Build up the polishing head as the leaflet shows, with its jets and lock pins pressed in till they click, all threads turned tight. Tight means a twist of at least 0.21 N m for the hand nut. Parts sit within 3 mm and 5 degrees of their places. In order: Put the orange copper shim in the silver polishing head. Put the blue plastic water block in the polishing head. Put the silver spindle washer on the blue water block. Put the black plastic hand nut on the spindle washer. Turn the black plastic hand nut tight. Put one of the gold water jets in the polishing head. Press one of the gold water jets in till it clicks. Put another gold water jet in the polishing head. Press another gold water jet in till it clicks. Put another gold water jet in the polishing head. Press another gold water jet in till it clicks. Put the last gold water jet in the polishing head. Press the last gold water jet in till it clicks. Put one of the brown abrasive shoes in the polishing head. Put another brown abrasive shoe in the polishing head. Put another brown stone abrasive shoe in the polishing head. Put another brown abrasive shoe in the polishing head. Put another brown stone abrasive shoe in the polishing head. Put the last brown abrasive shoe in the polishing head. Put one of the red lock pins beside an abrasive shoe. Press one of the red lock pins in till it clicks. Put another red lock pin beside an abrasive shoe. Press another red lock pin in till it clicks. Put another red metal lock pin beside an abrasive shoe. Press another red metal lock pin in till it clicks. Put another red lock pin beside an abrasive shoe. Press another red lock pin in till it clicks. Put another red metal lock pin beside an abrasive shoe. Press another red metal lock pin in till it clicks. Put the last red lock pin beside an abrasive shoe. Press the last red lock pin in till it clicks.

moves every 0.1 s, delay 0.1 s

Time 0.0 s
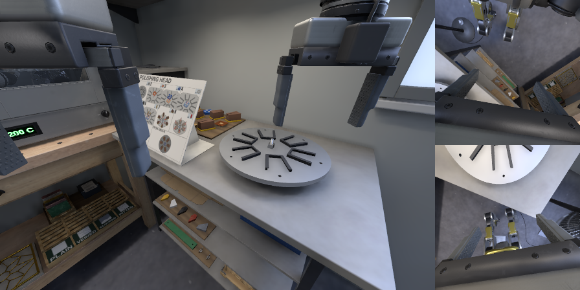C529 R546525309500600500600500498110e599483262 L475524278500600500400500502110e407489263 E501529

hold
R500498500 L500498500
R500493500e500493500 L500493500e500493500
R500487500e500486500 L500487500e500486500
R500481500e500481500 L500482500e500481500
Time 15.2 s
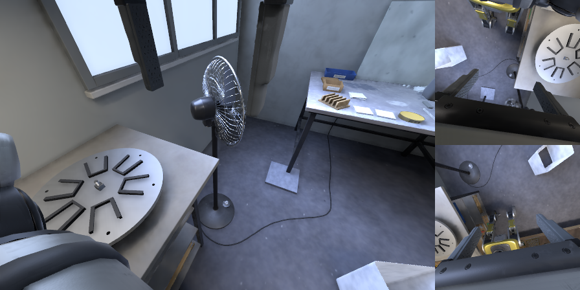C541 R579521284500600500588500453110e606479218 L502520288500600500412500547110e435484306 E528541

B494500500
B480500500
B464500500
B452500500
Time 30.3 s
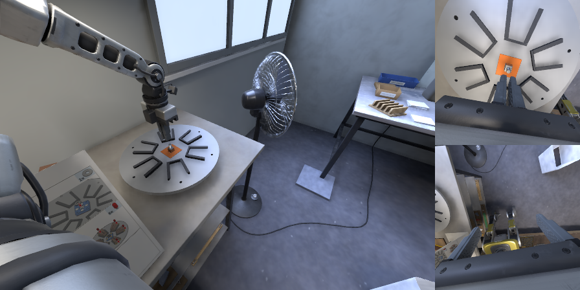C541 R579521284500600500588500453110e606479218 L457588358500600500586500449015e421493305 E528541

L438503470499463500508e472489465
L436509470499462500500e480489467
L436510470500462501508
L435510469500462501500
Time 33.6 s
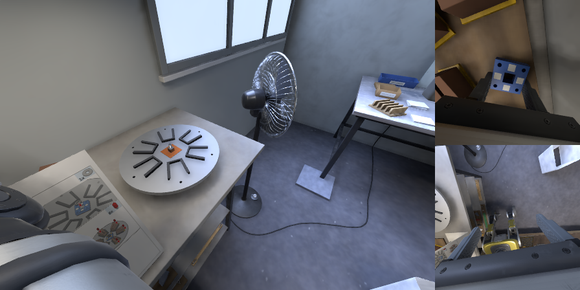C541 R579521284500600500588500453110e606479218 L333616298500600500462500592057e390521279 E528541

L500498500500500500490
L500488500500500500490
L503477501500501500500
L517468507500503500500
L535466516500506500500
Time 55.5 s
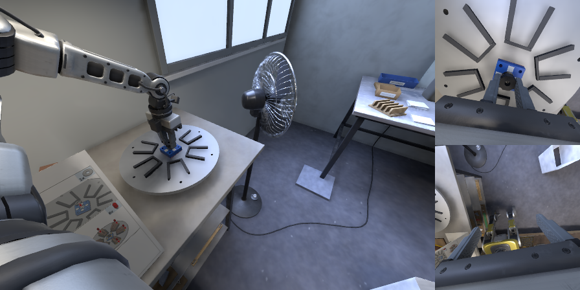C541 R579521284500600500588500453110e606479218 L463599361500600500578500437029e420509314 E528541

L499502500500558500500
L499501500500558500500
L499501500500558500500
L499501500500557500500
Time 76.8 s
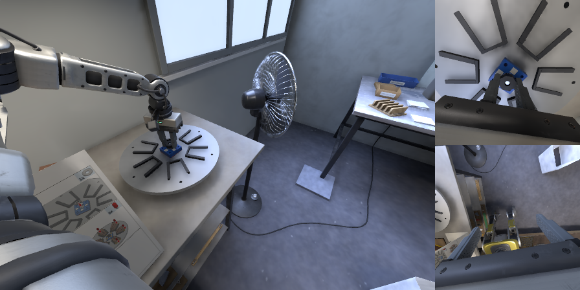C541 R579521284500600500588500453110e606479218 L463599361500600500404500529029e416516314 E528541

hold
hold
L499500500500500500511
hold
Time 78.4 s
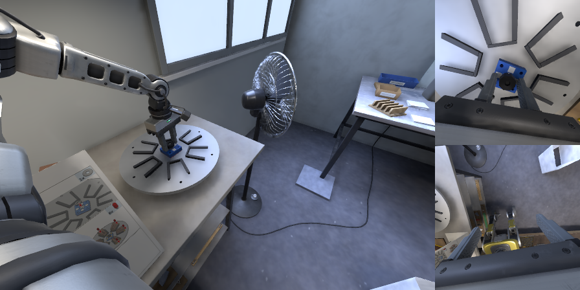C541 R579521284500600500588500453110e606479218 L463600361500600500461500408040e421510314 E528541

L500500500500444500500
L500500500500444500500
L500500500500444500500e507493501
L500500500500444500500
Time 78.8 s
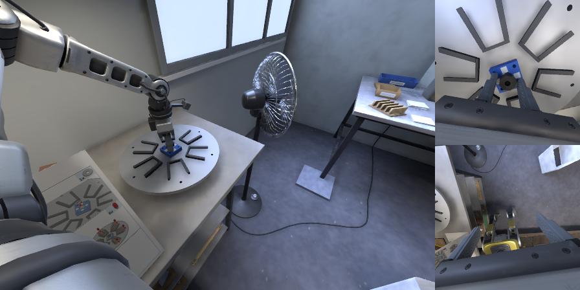C541 R579521284500600500588500453110e606479218 L463600361500600500543500410040e424505315 E528541

L500500500500444500500e507494501
L500500500500444500500
L500500500500444500500
L500500500499445500500
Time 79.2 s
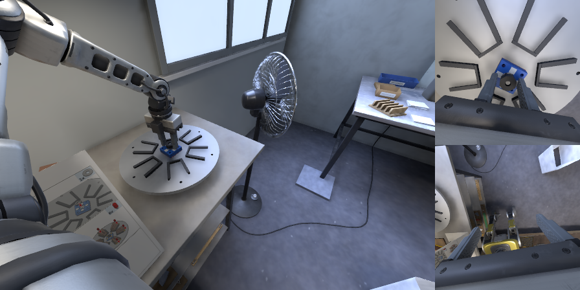C541 R579521284500600500588500453110e606479218 L463600361500600500599500483040e429501315 E528541

L500500500500445500500e512491501
L500499500500444500500e504496500
L500500499500444500500e501499500
L500500500500444500500e501500500
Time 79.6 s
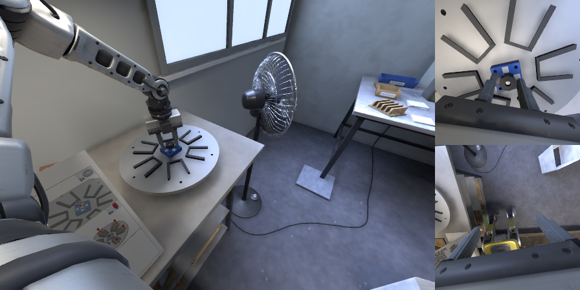C541 R579521284500600500588500453110e606479218 L463600361500600500584500554040e431499315 E528541

L501500500500444500500e500501500
L500500500500444500500e500500500
L500500500500444500500e502499501
L500500500500444500500e502500501
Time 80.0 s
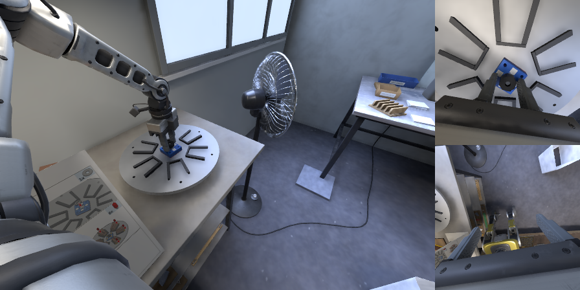C541 R579521284500600500588500453110e606479218 L463600361500600500505499600040e432499315 E528541

L500500500499448500500
L500500500499467500500
L500500500500488500460
L500500500
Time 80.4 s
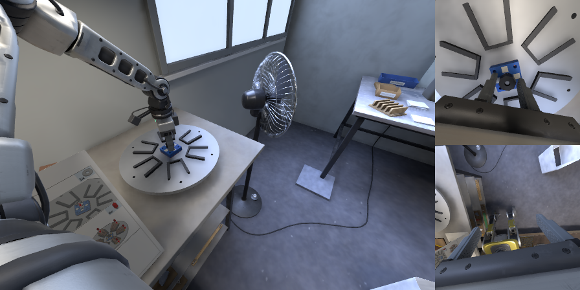C541 R579521284500600500588500453110e606479218 L463600361500600500456500590038e434497315 E528541

hold
hold
L500500500500504500500
L500500500500523500500e490507500
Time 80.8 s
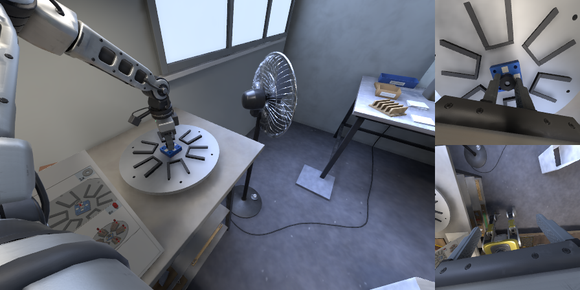C541 R579521284500600500588500453110e606479218 L463600361500600500456500590029e434497315 E528541

L500500500500543500500
L500500500500551500500
L500500500500553500500
L500500500500553500500
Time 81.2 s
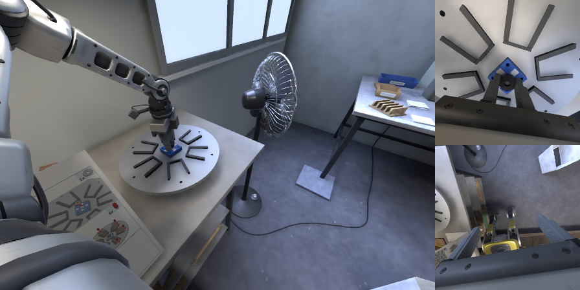C541 R579521284500600500588500453110e606479218 L463600361500600500517500598029e429501315 E528541

L500500500500553500500
L500500500500553500500
L500500500500553500500
L500500500500553500500e490511499
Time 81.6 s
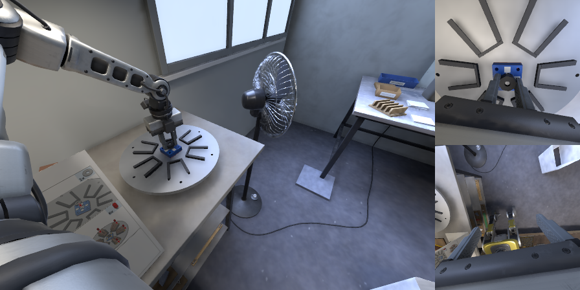C541 R579521284500600500588500453110e606479218 L463600361500600500588500547029e424506315 E528541

L500500499500553500500
L500500499500553500500
L499500499500553500500
L499500499500553500500
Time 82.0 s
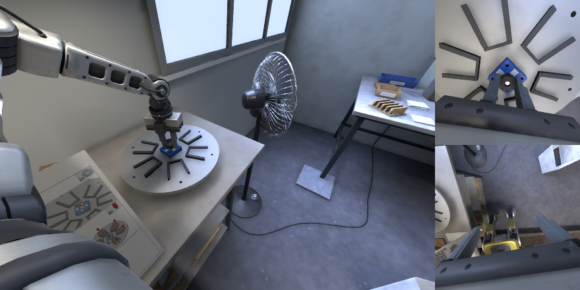C541 R579521284500600500588500453110e606479218 L463600361500600500598500479029e421509315 E528541

L499500500500554500500
L499500500499554500500
L499500500499549500500e494508499
L499500500500530500500
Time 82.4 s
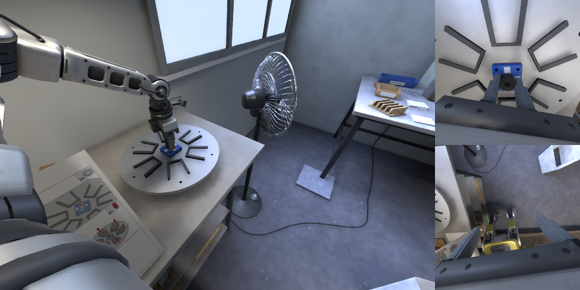C541 R579521284500600500588500453110e606479218 L463600361500600500546500411029e419513314 E528541

L499500500500511500500
hold
hold
L499500500499523500500
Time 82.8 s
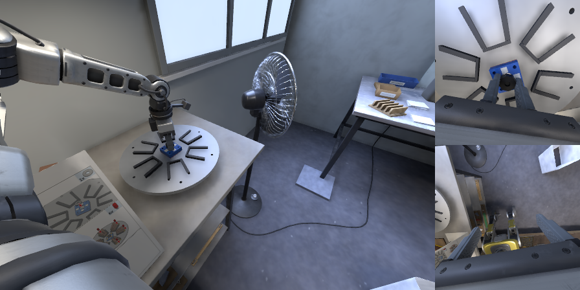C541 R579521284500600500588500453110e606479218 L463600361500600501537501407029e418513314 E528541

L499500500499542500500
L499500500499531500500
L499500500499512500500
hold
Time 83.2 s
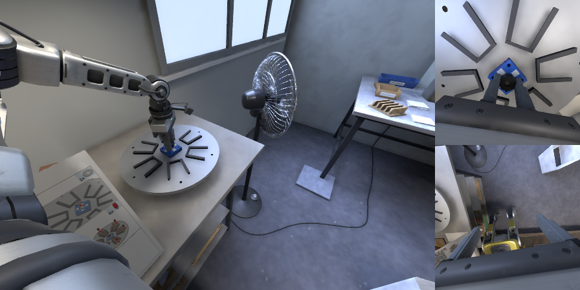C541 R579521284500600500588500453110e606479218 L463600361500600500497500400029e418514314 E528541

hold
L499500500499518500500
L499500500500537500500
L499500500500544500500
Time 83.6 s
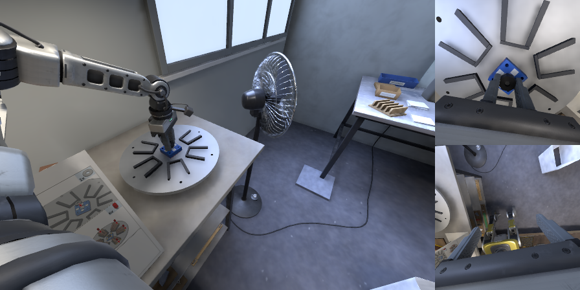C541 R579521284500600500588500453110e606479218 L463600361500600500477500403029e418514314 E528541

L499500500499545500500
L499500500499546500500e501498500
L499500500500546500500
L499500500500546500500
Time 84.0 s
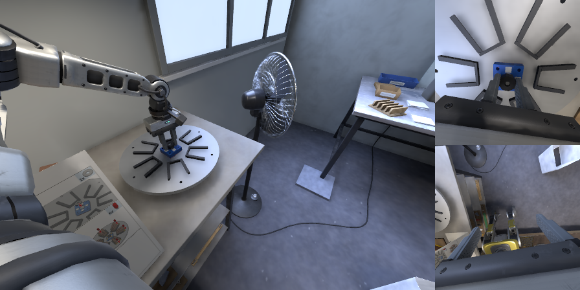C541 R579521284500600500588500453110e606479218 L463600361500600500422500438029e417515314 E528541

L499499500500543500500
L499499500500527500500
L499499500500511500500
hold
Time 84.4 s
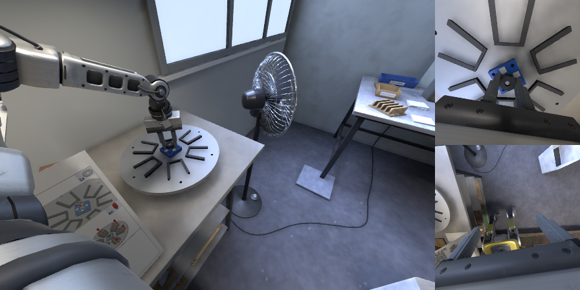C541 R579521284500600500588500453110e606479218 L463600361500600500402500480029e417515314 E528541

hold
L499499500500503500511
hold
L500500500500501500500
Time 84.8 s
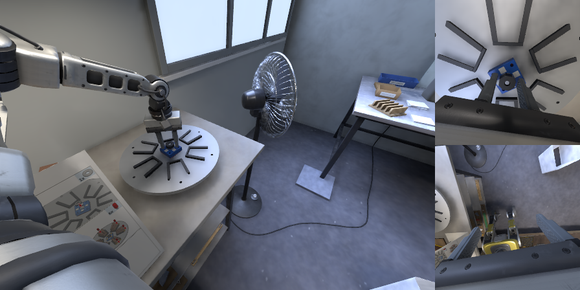C541 R579521284500600500588500453110e606479218 L463600361500600500402500482040e417515314 E528541

hold
L501499500
L500493500
L500488499
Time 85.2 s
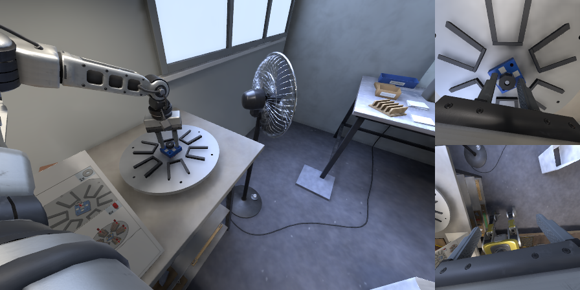C541 R579521284500600500588500453110e606479218 L463599361500600500402500482040e417515314 E528541

L500488499
L500490500
L500494500
hold
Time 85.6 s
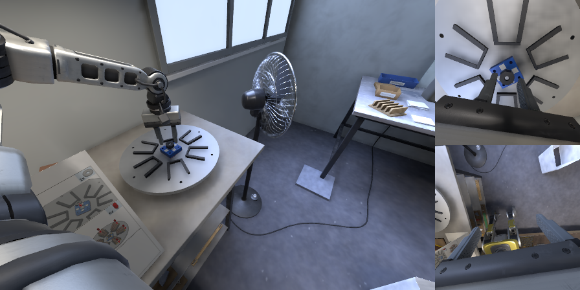C541 R579521284500600500588500453110e606479218 L463595361500600500402500482040e416514313 E528541

L500500500
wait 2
Le505493501
Le511482501
Le516476501
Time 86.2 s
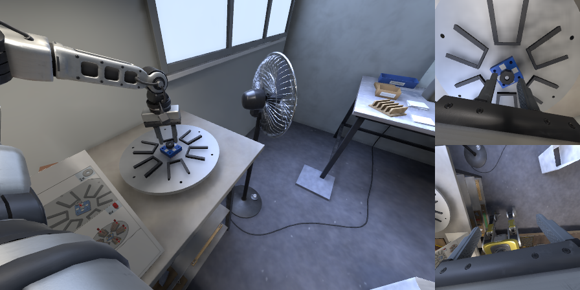C541 R579521284500600500588500453110e606479218 L463595361500600500402500482040e417512313 E528541

Le518476501
Le520477501
Le522478501
Le524479500
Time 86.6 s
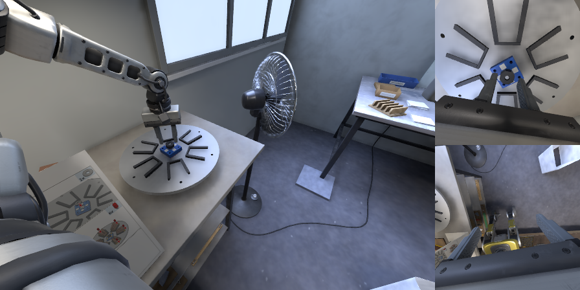C541 R579521284500600500588500453110e606479218 L463594361500600500402500482040e427500313 E528541

L501500500e525481500
Le520486500
L500500500
hold
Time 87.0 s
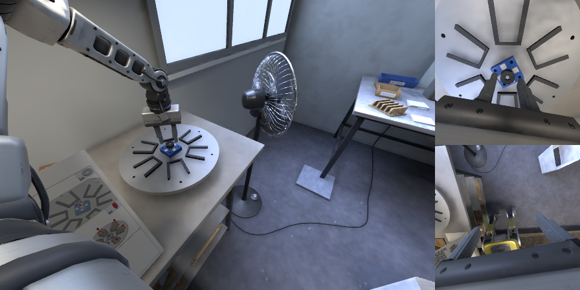C541 R579521284500600500588500453110e606479218 L463594361500600500402500482040e435494313 E528541

hold
hold
L499499499
L493492496
L484486490500498500500e476496486
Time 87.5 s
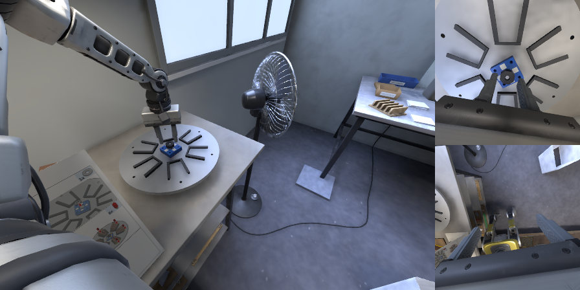C541 R579521284500600500588500453110e606479218 L462594361500600500402500482040e433493312 E528541

L467487479500489500500e458499475
L450494470500479500496
L443500465500475500500
L442504463500476501500e474488462
